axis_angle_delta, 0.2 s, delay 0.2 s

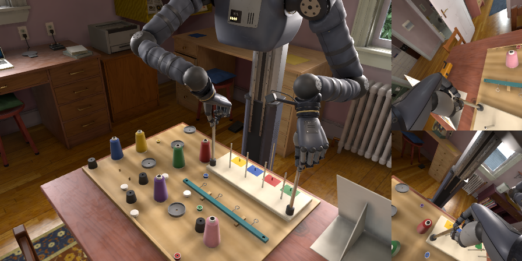R 313 33 222, 0 -1 -100, -99 11 0, 0, tips 15 36 124, 16 58 126, 6 44 73, -10 40 65, -21 39 59. L 353 367 222, -1 0 -100, -77 -64 1, 0, tips 16 -35 124, 16 -56 125, 6 -44 73, -10 -40 65, -21 -39 59. Base. Camera 1048 582 746, -65 -56 -52, -65 76 -1

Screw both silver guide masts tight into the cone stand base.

right position: 0.1 0.0 0.0; rotation: 0.00 0.00 -1.00 50.8; thumb: 0.2 1.0 -0.4; index: 0.2 -1.1 -0.4; middle: 0.0 0.0 -0.4; ring: 0.0 0.0 -0.4; little: 0.1 0.0 -0.4
left position: 0.0 0.0 0.0; rotation: 0.00 0.00 -1.00 50.8; gripper: 0.0; thumb: 0.0 -1.1 -0.3; index: 0.2 1.0 -0.4; middle: 0.0 0.0 -0.4; ring: 0.0 0.0 -0.4; little: 0.1 -0.1 -0.4
base: 0.0 0.0 0.0
